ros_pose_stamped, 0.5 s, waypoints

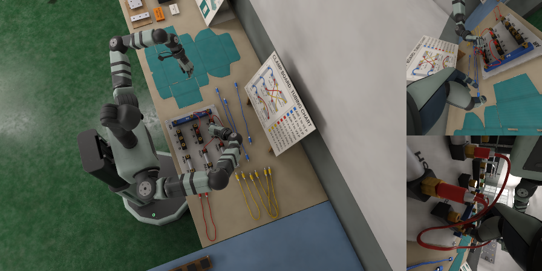R 455 51 875, 23 70 -67, -94 34 4, 0, tips 11 31 104, 17 51 107, 6 37 54, -8 36 48. L 403 331 997, -1 0 -100, -45 89 1, 13, tips 13 -22 104, 13 -58 105, 6 -37 62, -8 -33 56. Base. Camera 254 -524 2408, 8 33 -94, 94 -33 -4
right_pose: {position: {x: 0.4551, y: 0.0506, z: 0.8753}, orientation: {x: -0.517, y: 0.754, z: 0.246, w: 0.321}}
right_gripper: {position: 0.0003}
right_thumb: {thumb_x: 0.0108, thumb_y: 0.0315, thumb_z: 0.1037}
right_index: {index_x: 0.0173, index_y: 0.0512, index_z: 0.1065}
right_middle: {middle_x: 0.0055, middle_y: 0.0375, middle_z: 0.0535}
right_ring: {ring_x: -0.0083, ring_y: 0.0357, ring_z: 0.0478}
left_pose: {position: {x: 0.4029, y: 0.3311, z: 0.9968}, orientation: {x: 0.232, y: -0.973, z: -0.003, w: 0.005}}
left_gripper: {position: 0.0130}
left_thumb: {thumb_x: 0.0127, thumb_y: -0.0217, thumb_z: 0.1043}
left_index: {index_x: 0.0125, index_y: -0.0577, index_z: 0.1053}
left_middle: {middle_x: 0.0056, middle_y: -0.0368, middle_z: 0.0621}
left_ring: {ring_x: -0.0083, ring_y: -0.0334, ring_z: 0.0557}
base: {forward: 0.0000, left: 0.0000, turn_left: 0.000}

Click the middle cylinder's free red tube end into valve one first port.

right_pose: {position: {x: 0.4538, y: 0.0512, z: 0.8985}, orientation: {x: -0.593, y: 0.713, z: 0.042, w: 0.373}}
right_gripper: {position: 0.0143}
right_thumb: {thumb_x: 0.0129, thumb_y: 0.0202, thumb_z: 0.1044}
right_index: {index_x: 0.0122, index_y: 0.0583, index_z: 0.1050}
right_middle: {middle_x: 0.0055, middle_y: 0.0364, middle_z: 0.0616}
right_ring: {ring_x: -0.0083, ring_y: 0.0340, ring_z: 0.0551}
left_pose: {position: {x: 0.4032, y: 0.3312, z: 0.9967}, orientation: {x: 0.232, y: -0.973, z: -0.004, w: 0.005}}
left_gripper: {position: 0.0124}
left_thumb: {thumb_x: 0.0126, thumb_y: -0.0218, thumb_z: 0.1043}
left_index: {index_x: 0.0124, index_y: -0.0575, index_z: 0.1053}
left_middle: {middle_x: 0.0056, middle_y: -0.0360, middle_z: 0.0617}
left_ring: {ring_x: -0.0083, ring_y: -0.0339, ring_z: 0.0550}
